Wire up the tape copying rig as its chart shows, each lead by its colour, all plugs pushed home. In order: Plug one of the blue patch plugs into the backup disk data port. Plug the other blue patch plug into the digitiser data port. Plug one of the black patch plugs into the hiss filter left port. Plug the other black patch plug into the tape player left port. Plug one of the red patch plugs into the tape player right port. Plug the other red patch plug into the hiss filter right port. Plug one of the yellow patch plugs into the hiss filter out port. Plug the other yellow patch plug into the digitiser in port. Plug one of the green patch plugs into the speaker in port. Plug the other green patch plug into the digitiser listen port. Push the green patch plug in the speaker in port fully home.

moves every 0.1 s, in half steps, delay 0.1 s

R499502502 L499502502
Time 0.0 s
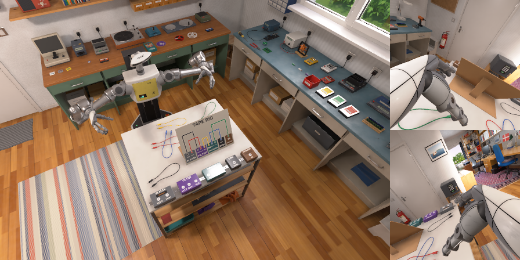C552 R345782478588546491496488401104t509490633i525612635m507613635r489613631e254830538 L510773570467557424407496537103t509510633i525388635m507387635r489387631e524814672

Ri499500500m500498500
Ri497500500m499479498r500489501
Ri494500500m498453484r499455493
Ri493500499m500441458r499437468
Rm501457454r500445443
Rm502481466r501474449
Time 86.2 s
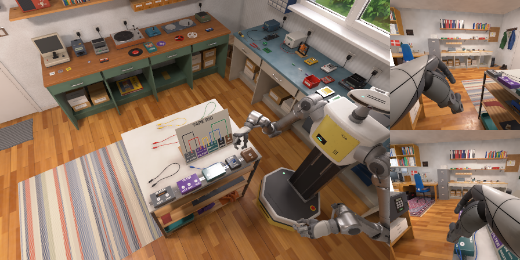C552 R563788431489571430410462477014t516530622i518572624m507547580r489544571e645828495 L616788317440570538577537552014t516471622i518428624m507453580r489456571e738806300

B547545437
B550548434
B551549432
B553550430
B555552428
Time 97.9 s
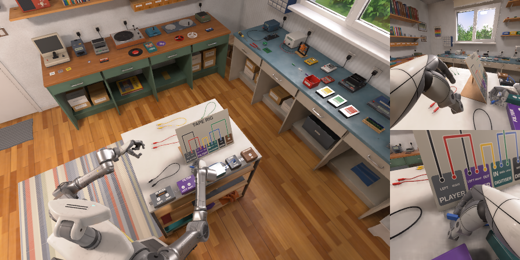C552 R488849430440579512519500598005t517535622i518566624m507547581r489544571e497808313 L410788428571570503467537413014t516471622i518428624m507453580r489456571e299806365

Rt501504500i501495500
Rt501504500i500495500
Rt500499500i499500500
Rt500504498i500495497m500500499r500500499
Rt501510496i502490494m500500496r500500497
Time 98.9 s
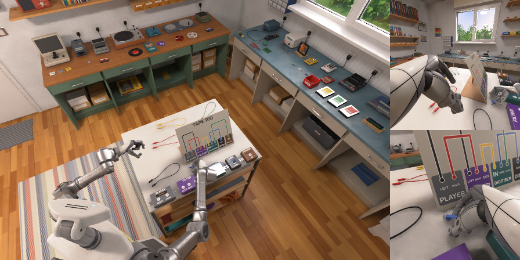C552 R488849430440579512519500598000t518541621i520559623m507547575r489544567e498808313 L410788428571570503467537413014t516471622i518428624m507453580r489456571e299806365

R500472498t501513495m500500497r500501497
R501468496t501513495m500500497r500501497
R501464498t501513494m500500497r500501497
R500462498t501513494m500500497r500501497
R500470498t501513495m500501498
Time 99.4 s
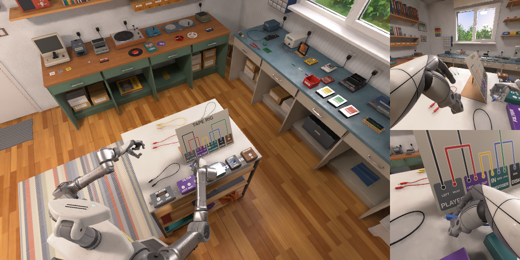C552 R488841430440579512520500598000t518541622i519559623m507547570r489545562e499807312 L410788428571570503467537413014t516471622i518428624m507453580r489456571e299806365

R500484498t501513495m500501498r500501499
Rt501513495m500501499r500501499
Rt501513495m500501499
Rt501513495
R505484495503498495500t502519491i504482489
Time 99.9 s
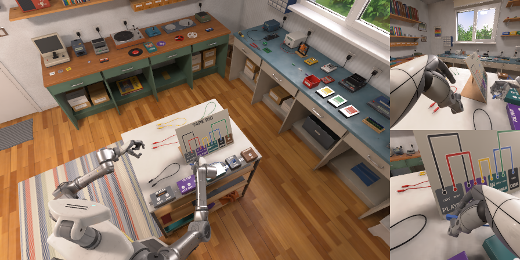C552 R488839430440579512519500598000t518541622i519559623m507549568r489546560e500806312 L410788428571570503467537413014t516471622i518428624m507453580r489456571e299806365

R514460490508496490500t502522489i505479486
R525430485515492478500t502523489i505478486 L503500495502502501500
R534404481521488468500t502524489 L511502495509508504500
R538398480523486459500t502524489 L519508493516514508500
R536414481522486455500t502524489 L527514493523518511500
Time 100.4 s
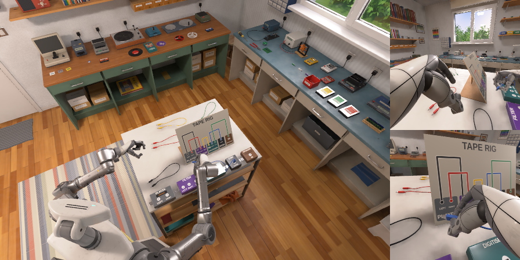C552 R496821428458588519510483598000t518541622i519559623m507549568r489546560e508804308 L412789427569572503461541417014t516471622i518428624m507453580r489456571e298805367

R534434481521488453500t502523489 L532516494526522512500
R533452483519488454500t502523488 L533516494528524512500
R531466484517488452500t502523488 L533518492530524511500
R527472485515488451500t502523489 L532518490530522511500
R525480483512490450500t502523489 L532518490529522509500
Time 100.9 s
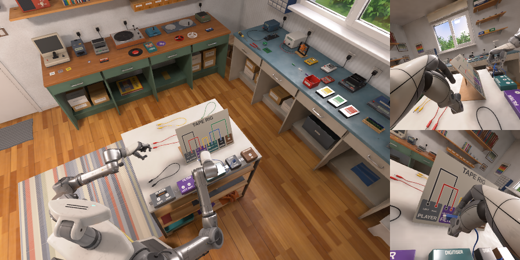C552 R505810425491595531491468594000t518541622i519559623m507549568r489546560e514801304 L419794427563577508443553437014t516471622i518428624m507453580r489456571e298802372

R525486483510490448500t502523489 L533516492529522509500
R525494485507490447500t502523489 L533518492531524509500
R526498487505492447500t502523489 L533518492531524509500
R525504485503492448500t502523489 L533518492531522507500
R525504485501492448500t502523489 L533518492530522505500
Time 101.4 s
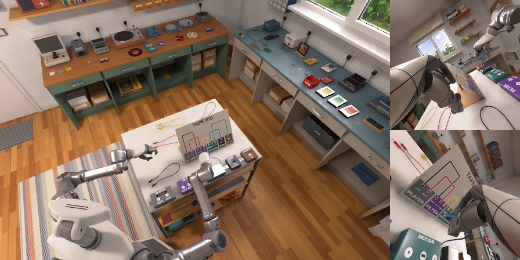C552 R513807422532587538468471590000t518541622i519559623m507549568r489546560e519799299 L428799425558579518428561466014t516471622i518428624m507453580r489456571e300797378

R527504485499494447500t502523489 L532518490530522505500
R532506486495496446500t502523488 L531520490532522504500
R535518485494496452500t502523488 L527518491528518505500
R543536483494496460500t502523489 L523514492521514503500
R541560483496498474500t502523489 L515508494513510501500
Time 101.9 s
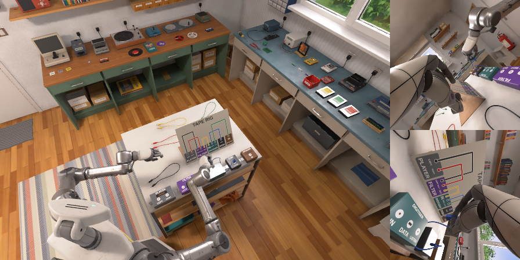C552 R524811418567563539454494589000t518541622i519559623m507549568r489546560e522798295 L436805424559575528422562498014t516471622i518428624m507453580r489456571e304793385

R524580488t502523489 L507502496506506500500
R509582494t502523489
R501566496t502523488
R500544498t502523488
R500526498t502523488
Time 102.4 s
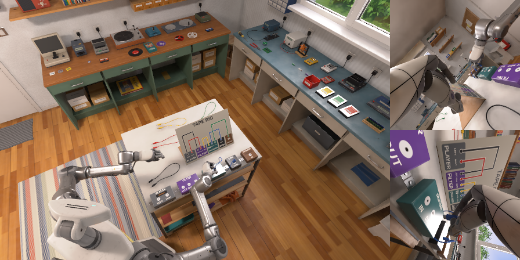C552 R527828417570561538454497589000t518541622i519559623m507549568r489546560e518804291 L437805424560575529422562502014t516471622i518428624m507453580r489456571e304792386

R500514498t502523489
Rt502523489
R499500496500500498500t502524488
Rt502524488
Rt502523488
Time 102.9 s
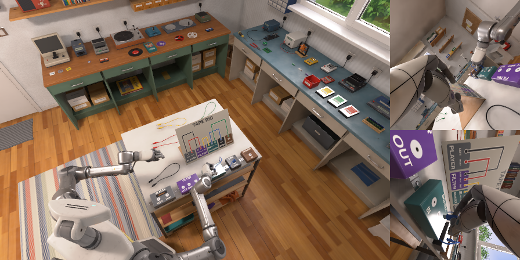C552 R527831417570560538454498589000t518541622i519559623m507549568r489546560e517806290 L437805424560575529422562501014t516471622i518428624m507453580r489456571e304792386

R502502500504502501500t502523488
R503512503512508499500t502523488
R503516503514510499500t502524488
R500510502t502524488
Rt502523488
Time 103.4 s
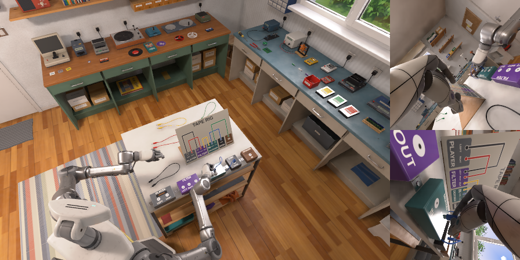C552 R528833418572557539458492590000t518541622i519559623m507549568r489546560e511811290 L437805424560575529422562501014t516471622i518428624m507453580r489456571e304792386

Rt502523488
Rt502523488
Rt501524488 L513498519
R501494498t501524488 L535498559
Rt501524488 L556496591
Rt501523488 L563496602
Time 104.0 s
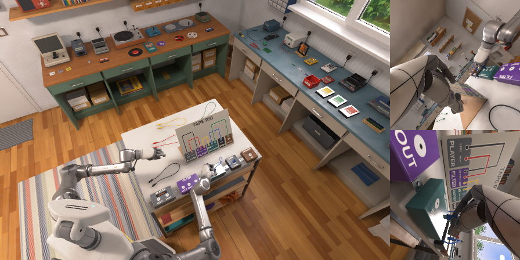C552 R528833418572557539458492590000t518541622i519559623m507549568r489546560e511811290 L442805432560575529422562502014t516471622i518428624m507453580r489456571e311788394

Rt501523488 L549496579
Rt501524488 L522494538
Rt501524488
Rt501524488
Rt501524488
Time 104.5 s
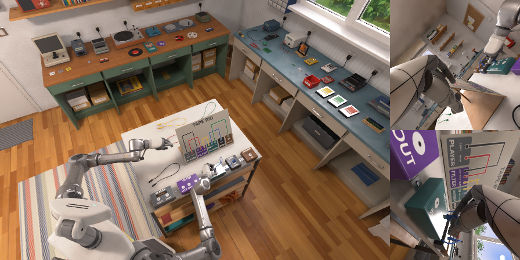C552 R528833418572557539458492590000t518541622i519559623m507549568r489546560e511811290 L450805446560575529422562502014t516471622i518428624m507453580r489456571e318782401

Rt501524488
Rt501524488 L504500499
R500500498t501524488 L503500497
Rt501524488 L503500497
R500498498t501524488
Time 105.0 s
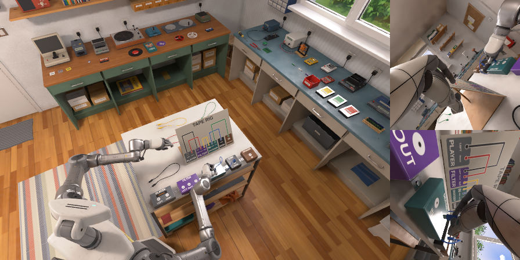C552 R528833418572557539458492590000t518541622i519559623m507549568r489546560e511811290 L450805446560575529422562501014t516471622i518428624m507453580r489456571e319783401

Rt501524488
Rt501524488
Rt501524488
R500500498t501524488
R499504496502502500500t501524488
R499504496t501524488
Rt501524488
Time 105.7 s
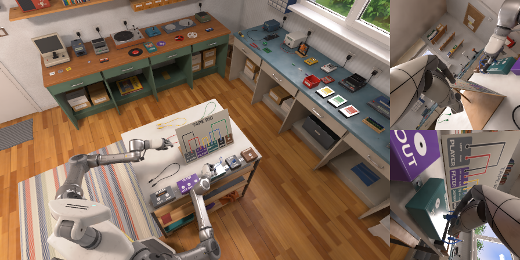C552 R528834418573557539459491591000t518541622i519559623m507549568r489546560e510812290 L450805446560575529422562501014t516471622i518428624m507453580r489456571e319783401

R500502498t501524488
R500504498t501524488
R501506498t501524488
R501506498t501524488
R501506498t501524488
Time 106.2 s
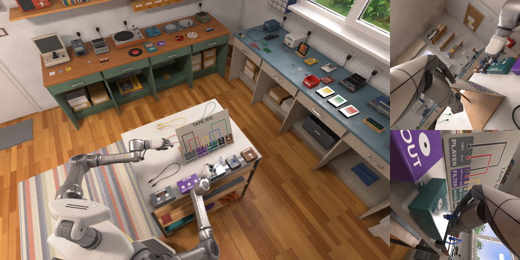C552 R528835418573556539459491591000t518541622i519559623m507549568r489546560e509812290 L450805446560575529422562501014t516471622i518428624m507453580r489456571e319783401

R501506498t501524488
Rt501524488
Rt501524488
Rt501524488
Rt501524488
R501506498t501524488
R501508498t501524488
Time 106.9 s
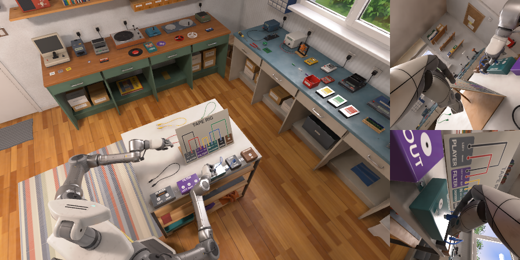C552 R528835418573556539459491591000t518541622i519559623m507549568r489546560e509812290 L450805446560575529422562501014t516471622i518428624m507453580r489456571e319783401

R501510498t501524488
R503512497t501524488
R503516497t501524488
R503516497t501524488
R503518497t501524488
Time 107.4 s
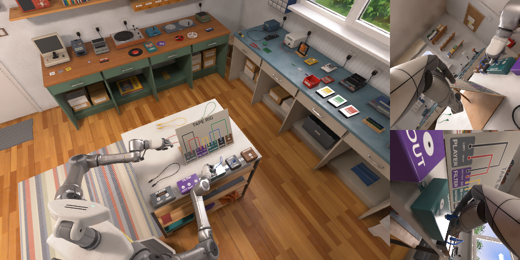C552 R528836418573556539459491591000t518541621i519559623m507549568r489546560e509812290 L450805446560575529422562501014t516471622i518428624m507453580r489456571e319783401

R503520497t501523488
R503520497t500523488
Rt500524488
Rt500524489
Rt500524489
Rt500524489
Rt500524488
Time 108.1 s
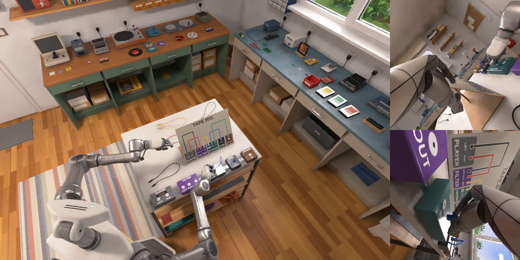C552 R528837418573556539459491591000t518541621i519559623m507549568r489546560e508813290 L450805446560575529422562501014t516471622i518428624m507453580r489456571e319783401

R503510497t500524488
R503506497t500524488
R503502497t500524489
R503498497t500524489
Rt500524488
Rt500524488
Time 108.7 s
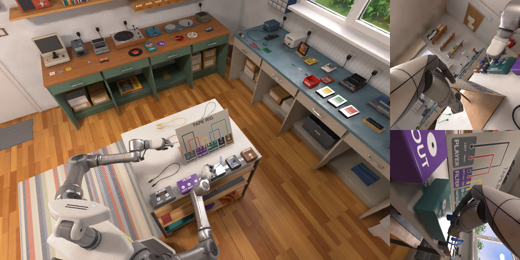C552 R528837418573557539459491591000t518541622i519559623m507549568r489546560e508813290 L450805446560575529422562501014t516471622i518428624m507453580r489456571e319783401

Rt500524488
Rt500524488 L499498496
Rt500518492i504483490
Rt500506498i501494497
Rt500499500i500501500
hold
Rt500499500i500501500
Rt500499500i500501500
